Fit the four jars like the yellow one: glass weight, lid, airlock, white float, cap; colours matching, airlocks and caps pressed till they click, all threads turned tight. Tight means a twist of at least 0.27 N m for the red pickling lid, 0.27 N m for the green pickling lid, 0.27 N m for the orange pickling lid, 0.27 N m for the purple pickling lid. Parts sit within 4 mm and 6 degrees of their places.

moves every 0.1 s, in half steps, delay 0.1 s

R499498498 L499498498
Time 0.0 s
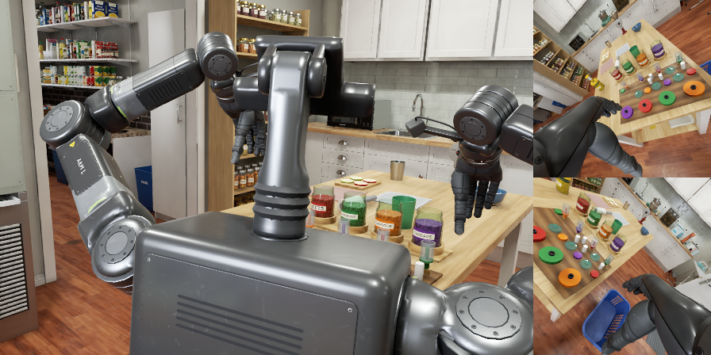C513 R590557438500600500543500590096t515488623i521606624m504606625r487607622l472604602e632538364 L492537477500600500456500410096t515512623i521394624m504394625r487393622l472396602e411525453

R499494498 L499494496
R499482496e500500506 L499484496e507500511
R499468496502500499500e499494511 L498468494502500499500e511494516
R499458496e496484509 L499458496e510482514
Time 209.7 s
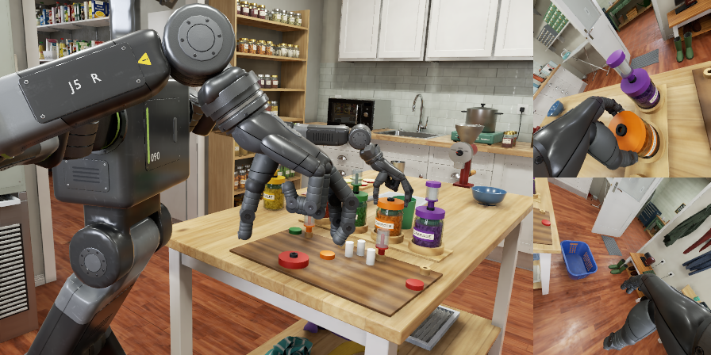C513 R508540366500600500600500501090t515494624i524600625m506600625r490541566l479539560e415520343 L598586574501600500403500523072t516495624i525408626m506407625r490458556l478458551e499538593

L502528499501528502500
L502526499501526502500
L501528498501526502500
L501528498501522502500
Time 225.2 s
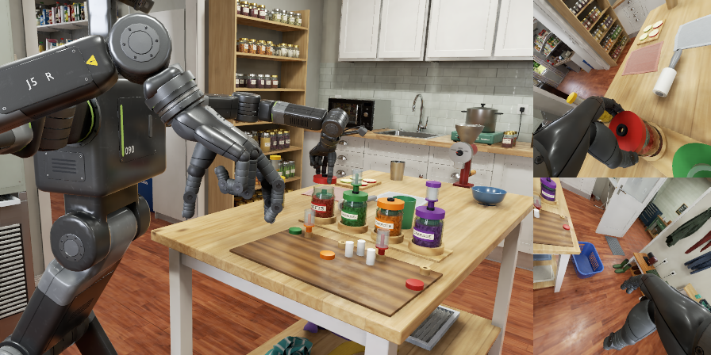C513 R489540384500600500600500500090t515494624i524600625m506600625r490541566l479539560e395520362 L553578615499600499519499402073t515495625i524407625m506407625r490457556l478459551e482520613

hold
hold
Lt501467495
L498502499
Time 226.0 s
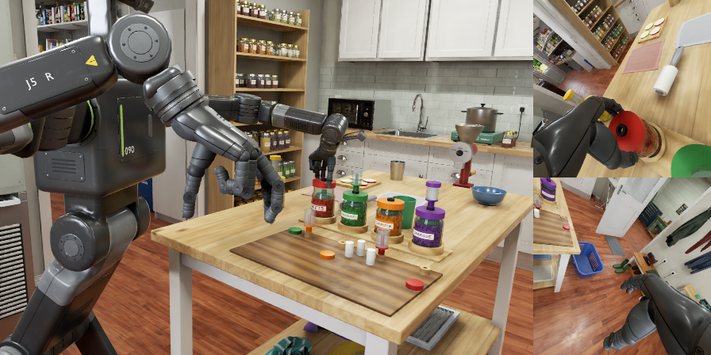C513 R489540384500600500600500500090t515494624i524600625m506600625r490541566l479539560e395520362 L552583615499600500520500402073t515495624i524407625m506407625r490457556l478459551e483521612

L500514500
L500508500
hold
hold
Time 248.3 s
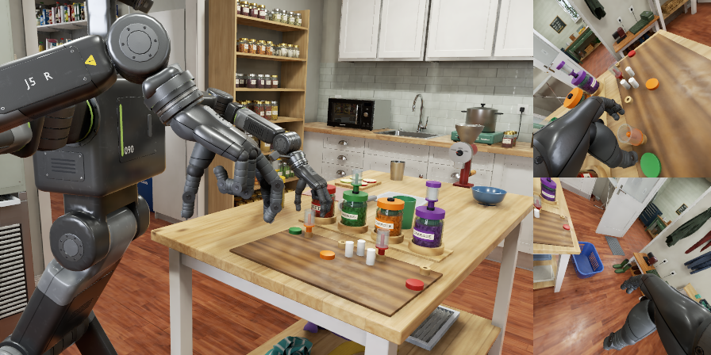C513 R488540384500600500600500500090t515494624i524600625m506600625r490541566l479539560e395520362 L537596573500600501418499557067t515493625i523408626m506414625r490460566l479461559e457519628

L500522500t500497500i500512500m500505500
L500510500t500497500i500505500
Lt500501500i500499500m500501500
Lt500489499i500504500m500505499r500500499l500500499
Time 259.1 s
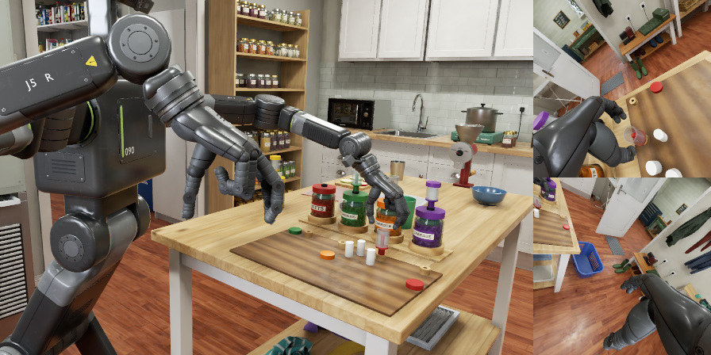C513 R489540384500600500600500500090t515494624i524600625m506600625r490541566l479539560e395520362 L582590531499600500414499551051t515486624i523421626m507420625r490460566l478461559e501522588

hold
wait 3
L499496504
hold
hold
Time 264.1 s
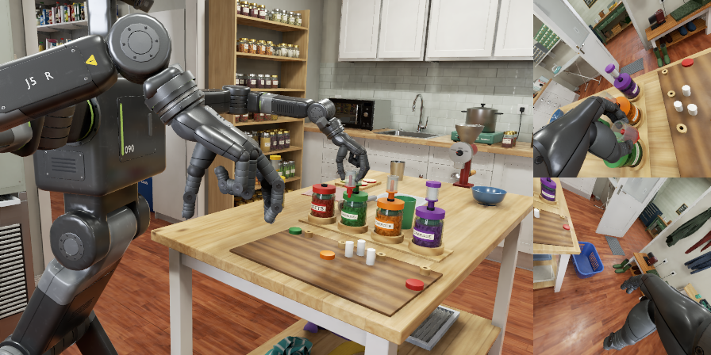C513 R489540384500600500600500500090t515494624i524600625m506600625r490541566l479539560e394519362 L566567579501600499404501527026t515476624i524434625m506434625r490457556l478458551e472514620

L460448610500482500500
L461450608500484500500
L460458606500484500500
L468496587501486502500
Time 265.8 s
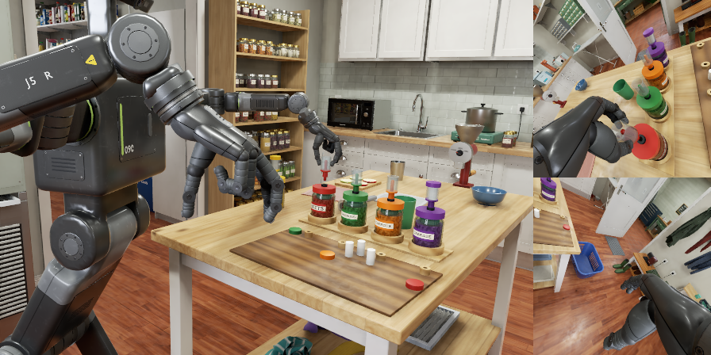C513 R488540384500600500600500500090t515494624i524600625m506600625r490541566l479539560e394519362 L553564615500600499400500507026t515476624i524434625m506434625r490457556l478458551e452517630

L498504499499498498500
L498512499
L498518499
L500520500502500499500
L500520500
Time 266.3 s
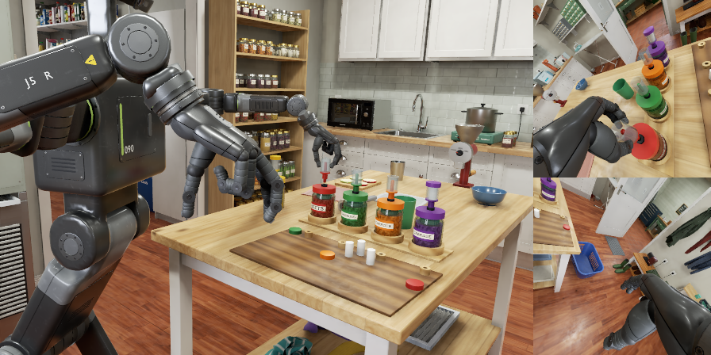C513 R488540384500600500600500500090t515494624i524600625m506600625r490541566l479539560e394519362 L552567615501600499400501506026t515476624i524434625m506434625r490457556l478458551e451517630

L499516498
L499510498
L500506500
hold
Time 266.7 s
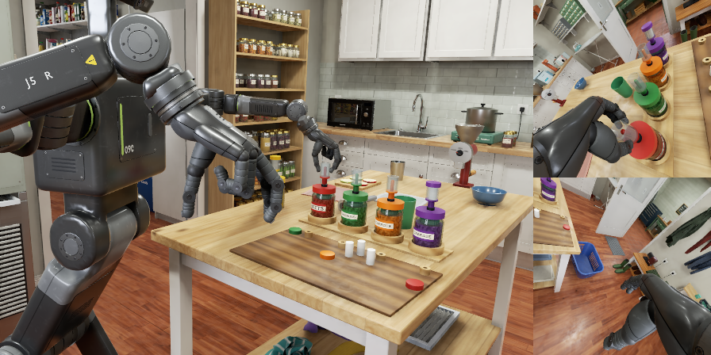C513 R488540384500600500600500500090t515494624i524600625m506600625r490541566l479539560e394519362 L552570615501600500400501506026t515476624i524434625m506434625r490457556l478458551e451518630

L499500498
hold
hold
Lt504471490i497514495m499514494
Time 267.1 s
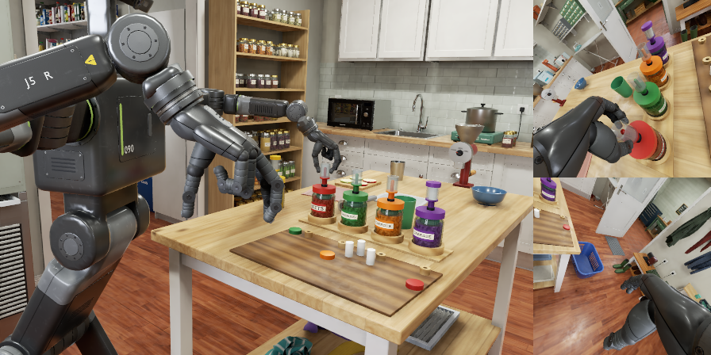C513 R488540384500600500600500500090t515494624i524600625m506600625r490541566l479539560e394519362 L552571615501600500400501506026t515476624i524434625m506434625r490457556l478458551e451518630

Lt506458481i497521492m499521490
L500502500t506456479i497522491m499522489
L502506499t506455478i497523491m499523489
L499510498
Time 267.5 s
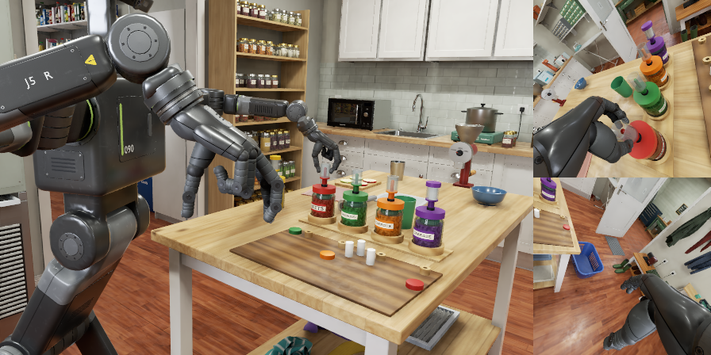C513 R488540384500600500600500500090t515494624i524600625m506600625r490541566l479539560e394519362 L552571615501600500400501506025t516475624i525435625m507434625r490457556l478458551e451518630

L499514498
L500518500
L502522499
L500526500
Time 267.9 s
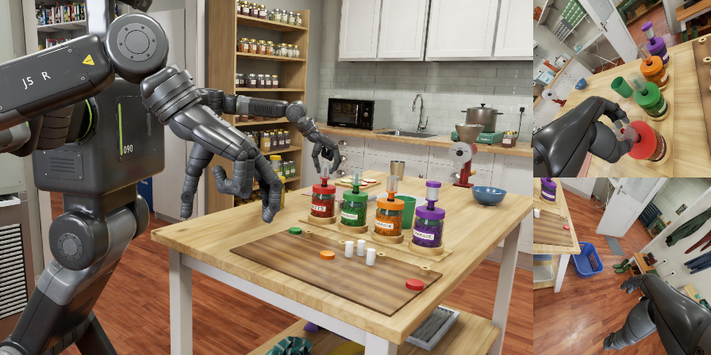C513 R488540384500600500600500500090t515494624i524600625m506600625r490541566l479539560e394519362 L552571615502600500400502506025t516474624i526435625m507434625r490457556l478458551e451518630

L500530500
L502534499
L502538499
L502502501501500502500
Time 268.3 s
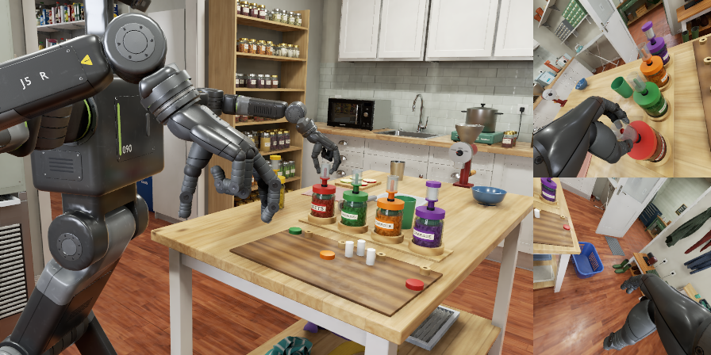C513 R487540384500600500600500500090t515494624i524600625m506600625r490541566l479539560e395519362 L553572615503600500400503506025t515475624i526436625m506434625r490457556l478458551e451518630

hold
hold
hold
hold
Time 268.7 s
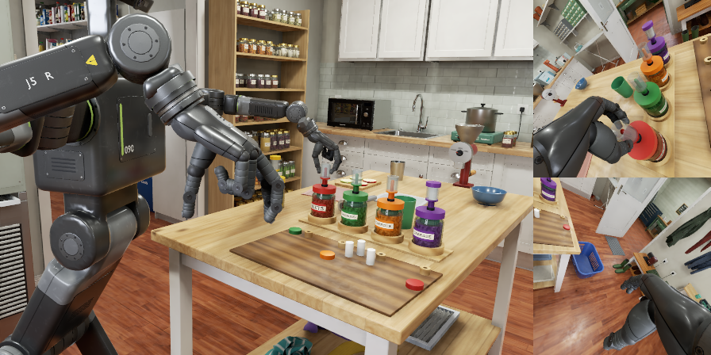C513 R488540384500600500600500500090t515494624i524600625m506600625r490541566l479539560e395519362 L553571615502600500400502506025t515475624i526436625m506435625r490457556l478458551e451518630

hold
L501502498499502502500
hold
L501502498501500502500
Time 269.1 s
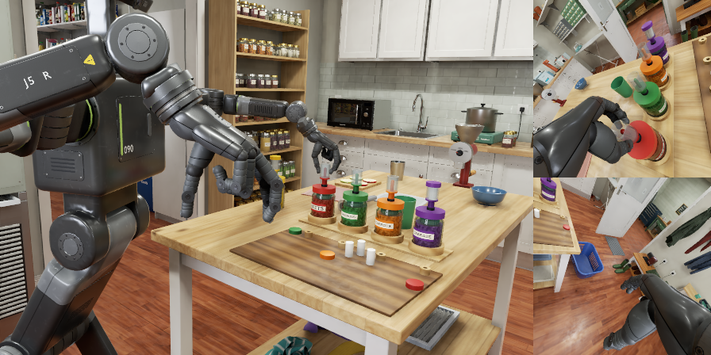C513 R488540384500600500600500500090t515494624i524600625m506600625r490541566l479539560e394519362 L553571615502600499400502506025t515475624i526436625m506435625r490457556l478458551e451518630

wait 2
Lt504464486i496516495m499517493
L499500498t501487497i498505499m500506498
L499498498t500501500i500499500m500499500
Lt500501500m500499500
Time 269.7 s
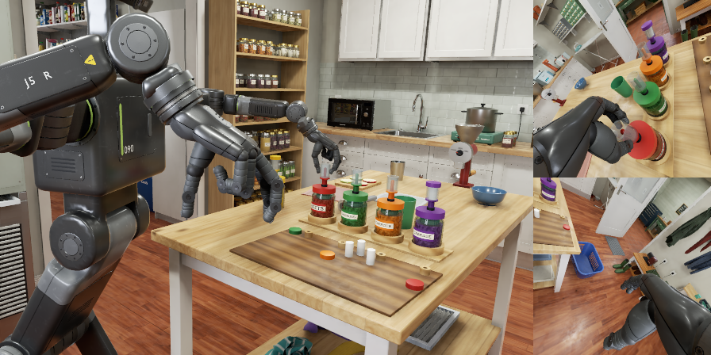C513 R488540384500600500600500500090t515494624i524600625m506600625r490541566l479539560e394519362 L552571615501600500400501506027t515476624i525435625m506434625r490457556l478458551e451518630

L501498498t500501500i501499500m500499500
L499492498t500501500i500498500m500498500
L499466498500502500500t500505500i500494500m500494500r500501501l500501501
L500438494500504500500t500510499i499489500m500488500r500501502l500500503
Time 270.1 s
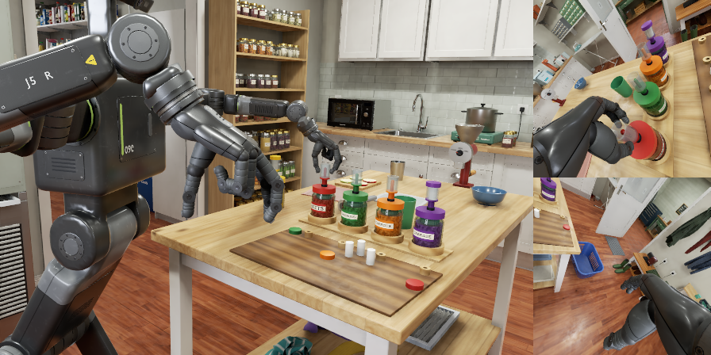C513 R488540384500600500600500500090t515494624i524600625m506600625r490541566l479539560e394519362 L552570615501600500400501506031t515478624i526433625m506431625r490457556l478458551e451518630

L505424474500508500500t500508500i499490500m500489500r500502506l500501503
L511432449500514500500t500504500i499493500m500494500r500501504l501502506
L519472418501518502500i499497500r500501506
L526512396501520502500r500501505l500500503
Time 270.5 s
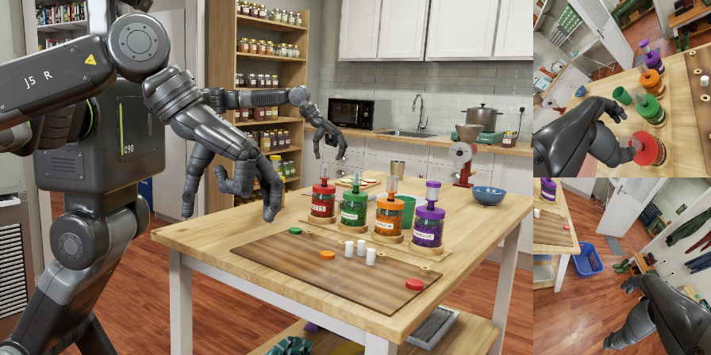C513 R488540384500600500600500500090t515494624i524600625m506600625r490541566l479539560e395519362 L554557606501600500401501515051t515487624i525421625m506420625r490459562l479461557e455516629

L527540387501520502500l500500502
L526542389500518500500t500499500
L525542385500520500500r500500501
Re499500498 L525540385500520500500l501500501e561496467
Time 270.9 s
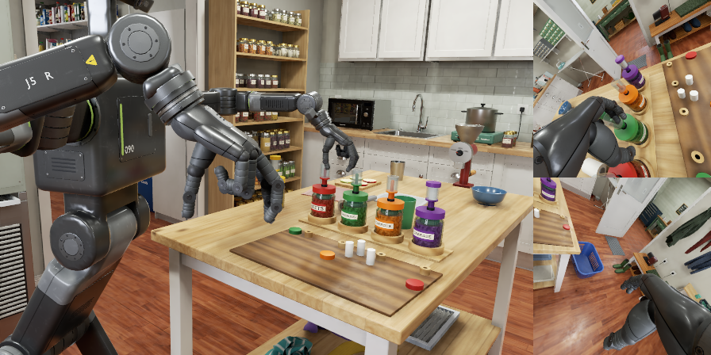C513 R488540384500600500600500500090t515494624i524600625m506600625r490541566l479539560e395519362 L559564586500600500404500527050t515486624i524421625m506420625r490460565l478461559e463516625

L523540388500520500500
L523538388500520500500
L523542388498520501500
L525540387498518501500
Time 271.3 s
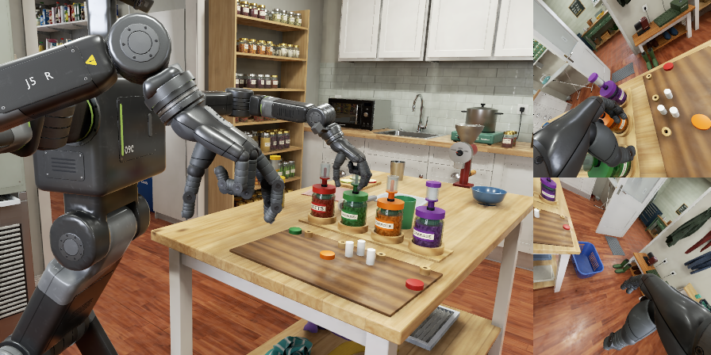C513 R488540384500600500600500500090t515494624i524600625m506600625r490541566l479539560e395519362 L565574559499600500409499542050t515486624i524421625m506420625r490460566l479461559e480517615

L526540389500518500500
L524540390499520498500e565508433
L523540388499520498500e559512428
L523540392499520498500e554520425
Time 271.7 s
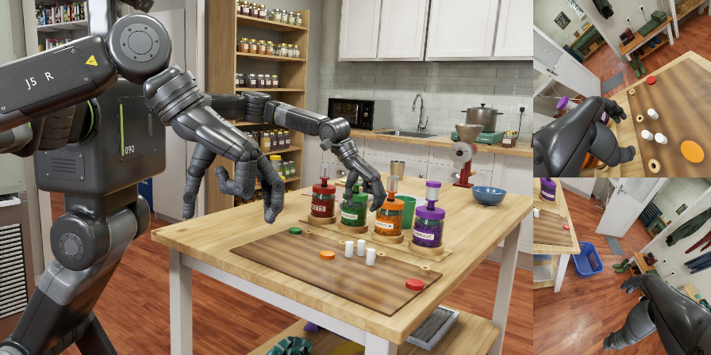C513 R489540384500600500600500500090t515494624i524600625m506600625r490541566l479539560e395519362 L570583536499600500416499554050t515486624i524421625m506420625r490460566l479461559e493520601

L518550412499516498500e544528432
L511564443500510500500
L505558472
L500544494
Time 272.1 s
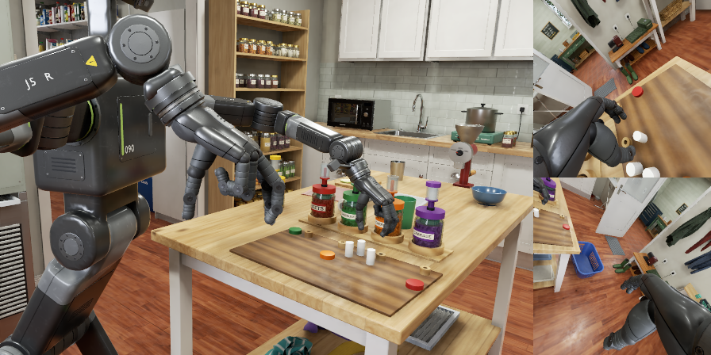C513 R489540384500600500600500500090t515494624i524600625m506600625r490541566l479539560e394519362 L573595522499600500421499561050t515486624i524421625m506420625r490460566l479461559e500526589

L499522502
hold
hold
hold
hold
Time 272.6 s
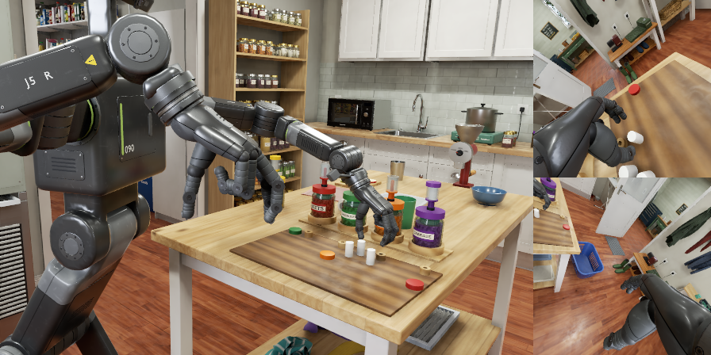C513 R489540384500600500600500500090t515494624i524600625m506600625r490541566l479539560e394519362 L573598522499600500421499561050t515486624i524421625m506420625r490460566l479461559e500527589

L497498503
L497498505
hold
hold
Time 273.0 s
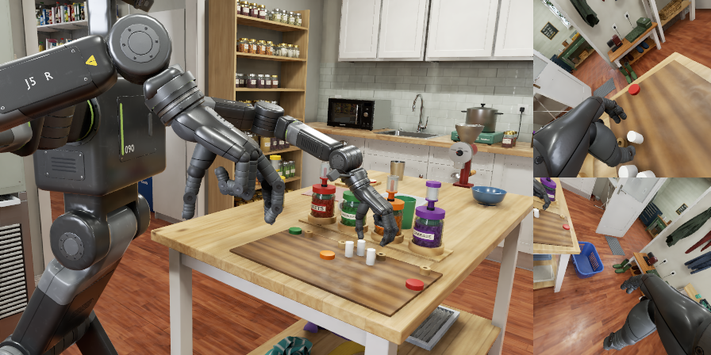C513 R489540384500600500600500500090t515494624i524600625m506600625r490541566l479539560e394519362 L573598522499600500421499561050t515486624i524421625m506420625r490460566l479461559e500527589

L497498503
hold
L499500502t500497500i500503500m500503500
L499510502t500495500i500505500m500505500
L499520502499502498500m500505500
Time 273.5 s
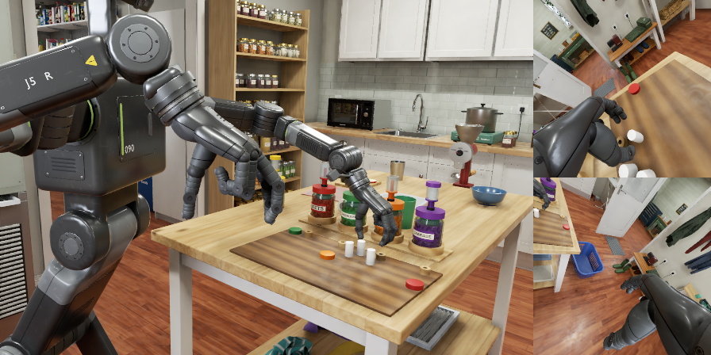C513 R489540384500600500600500500090t515494624i524600625m506600625r490541566l479539560e394519362 L573598523499600500421499561047t515484624i524422625m506422625r490460566l479461559e500527589

L499528502t500496500i500505500m500505500
L501530502t500499500i499500500m500501500
L498524501t501488498i499505499m500505498r500500499l500500499
L498514501t500499500i500501500m500501500r499500500l500501500
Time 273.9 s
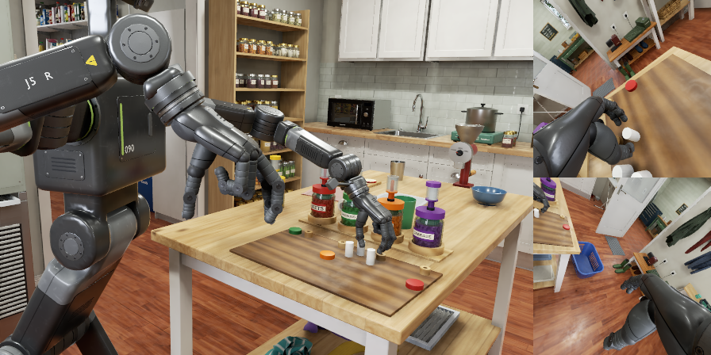C513 R489540384500600500600500500090t515494624i524600625m506600625r490541566l479539560e394519362 L573605523500600500421500562036t515479624i523427625m506427625r490460566l479461559e500531588

Lt501491498i500505499m500505499r500500499
L499500502t502480494i499511498m500511497r500500497l500500498
Lt500503501i500499501m500499501r500500501l500500501
Lr500500501l500500501
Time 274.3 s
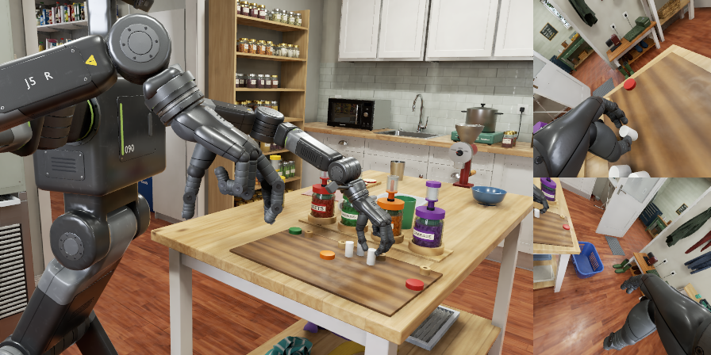C513 R489540384500600500600500500090t515494624i524600625m506600625r490541566l479539560e394519362 L573606523500600500421500562017t516466622i523434624m506434623r490460564l479461558e500531588

Lt498514503i501493501m500493502
Lt499500501i500502500m500502501
L501498502t500494500i500505500m500505500
hold
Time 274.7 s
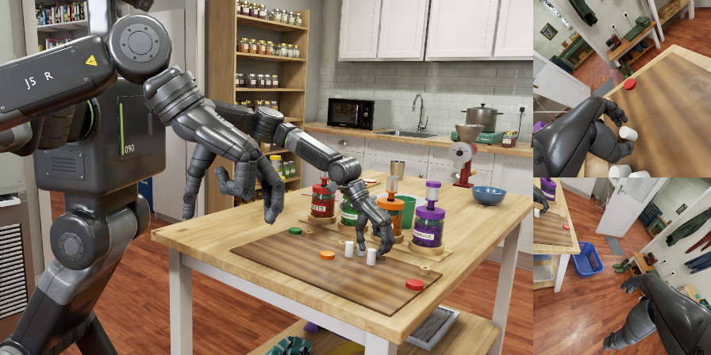C513 R489540384500600500600500500090t515494624i524600625m506600625r490541566l479539560e394519362 L573606523500600500421500562032t515477625i524430625m506430626r490460566l478461560e500531588

Lt500494500i500505500m500506500
Lt500495500i500505500m500505500
Li500505500m500505500
Lt500495500i500505500m500506500
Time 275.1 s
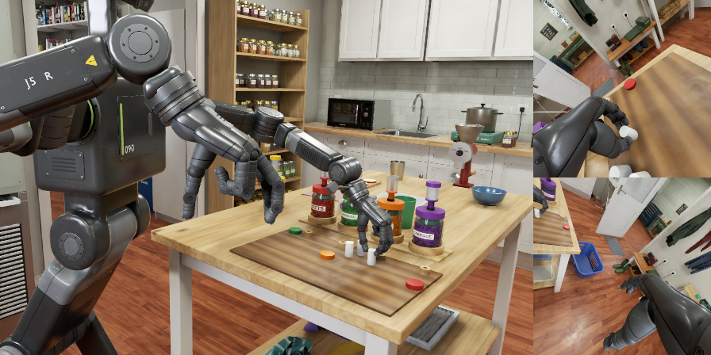C513 R489540384500600500600500500090t515494624i524600625m506600625r490541566l479539560e394519362 L573606523500600500421500562017t515469625i524437626m506437626r490460566l478461560e500532588

Lt500499499i500501499m500501499
Lt500493498i499503499m500503498r500500499l500500499
Lt501487496i499505498m500505497r500500497l501500497
Lt501484495i499506498m499507497
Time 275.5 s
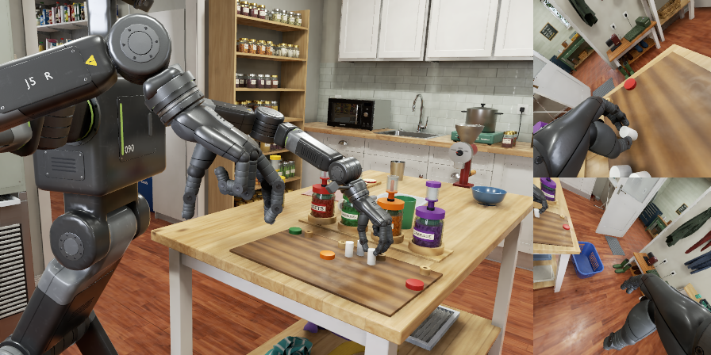C513 R489540384500600500600500500090t515494624i524600625m506600625r490541566l479539560e394519362 L573606523500600500421500562015t515468624i524438625m507438625r490460565l478461559e500532587

Li499507498r500500497l501499497
Lr500500497l501499497
hold
L499492504t501487496r500500497l500500498
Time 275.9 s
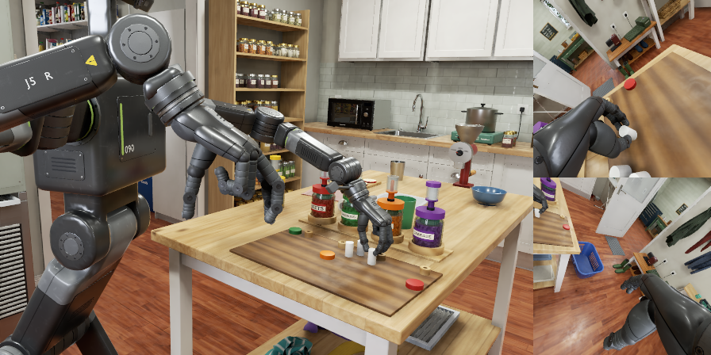C513 R489540384500600500600500500090t515494624i524600625m506600625r490541566l479539560e394519362 L573606523500600500421500562014t515467624i524438625m506438625r490460561l479460555e500532588

L504470514500496500500r500500497l500500498
L511444526500492500500e496468518
L522420550500486500500r500499498l500499498e493458527
L531410568498480501500e489458530
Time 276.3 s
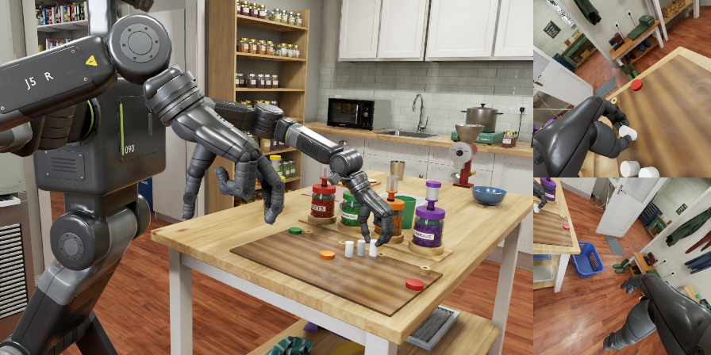C513 R489540384500600500600500500090t515494624i524600625m506600625r490541566l479539560e394519362 L575599526500600500419500559014t515467624i524438625m506438625r490460559l479460553e500529589

L536406579498476501500
L537408581500476500500r500499499l500499499
L538406581500478500500
L538408579500478500500
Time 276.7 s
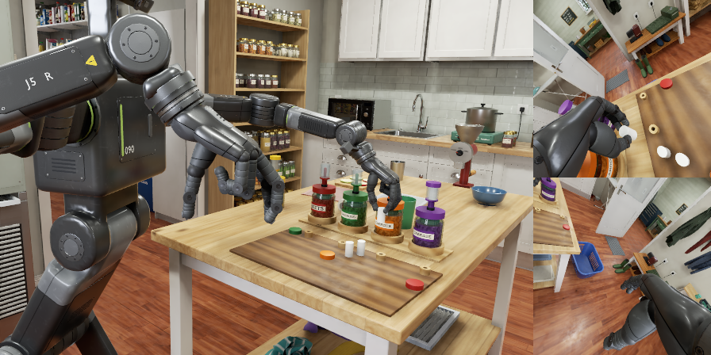C513 R489540384500600500600500500090t515494624i524600625m506600625r490541566l479539560e395519362 L583580542500600500411500545014t515467624i524438625m506438625r490459557l478459552e497520596

L536406579501476502500t500487496r499499499
L537404581502476501500e501458496
L536404579502476499500
L536410577500478500500
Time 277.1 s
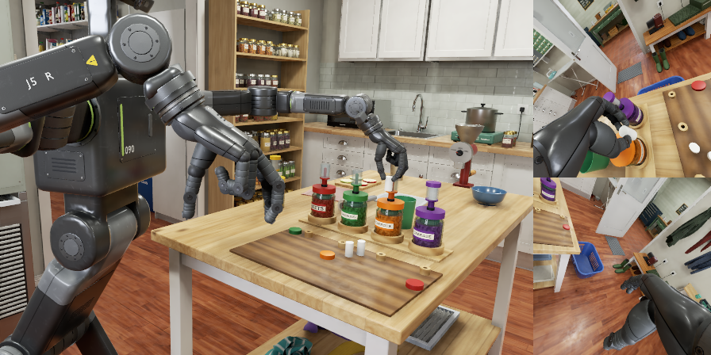C513 R489540384500600500600500500090t515494624i524600625m506600625r490541566l479539560e394519362 L592558561500600500404500527014t515467624i524439625m506438625r490458556l478458551e496511596

L532432572500478500500
L529456562500482500500
L520494542502488499500
L509522518
